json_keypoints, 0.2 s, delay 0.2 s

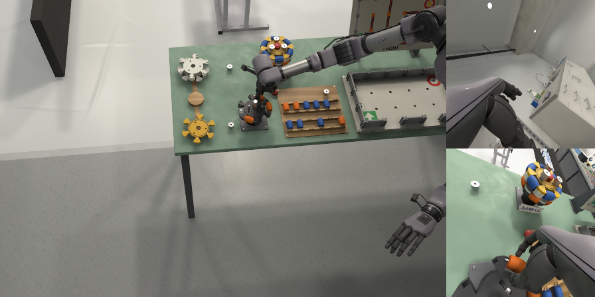R 375 -615 892, 34 22 -91, -85 -33 -40, 19, tips 15 23 124, 22 69 126, 5 45 63, -12 43 56, -28 41 51. L 484 216 1095, 72 25 -65, -69 13 -71, 96, tips 15 12 123, 26 -105 124, 5 -106 125, -16 -106 122, -40 -102 103. Base. Camera 1246 307 2556, -30 -41 -86, -82 57 1
{"right": {"points": [334.1, -642.0, 1001.9, 391.7, -609.0, 900.1, 358.4, -622.0, 884.5], "thumb": [14.6, 22.9, 124.3], "index": [22.4, 69.0, 125.7], "middle": [5.0, 44.8, 62.6], "ring": [-11.8, 42.7, 55.8], "little": [-27.9, 40.7, 50.6]}, "left": {"points": [398.1, 186.1, 1173.4, 444.2, 223.6, 1054.1, 524.2, 208.9, 1136.8], "thumb": [15.0, 12.0, 123.1], "index": [25.9, -105.4, 124.4], "middle": [5.0, -106.2, 125.3], "ring": [-16.1, -106.3, 121.7], "little": [-39.7, -102.0, 103.2]}, "base": [0.0, 0.0, 0.000]}

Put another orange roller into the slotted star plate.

{"right": {"points": [333.3, -642.6, 1024.0, 391.2, -609.5, 922.3, 357.5, -622.7, 906.4], "thumb": [14.7, 21.9, 124.3], "index": [22.2, 70.1, 125.6], "middle": [5.0, 43.9, 71.4], "ring": [-11.6, 40.5, 64.5], "little": [-27.6, 38.8, 57.3]}, "base": [0.2, 0.1, 0.000]}
